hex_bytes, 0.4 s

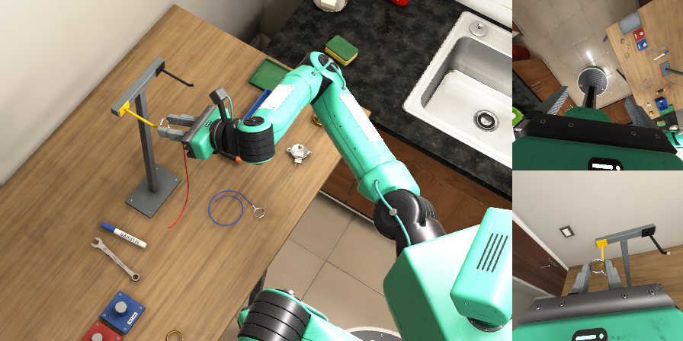R -101 1224 758, -84 40 37, 46 15 88, 30. L 76 1042 233, 0 100 0, -33 0 94, 110. Camera 1781, 6 88 47, 100 -6 0

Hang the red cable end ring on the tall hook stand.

7678519947AE80C820DA5800800800800800800000
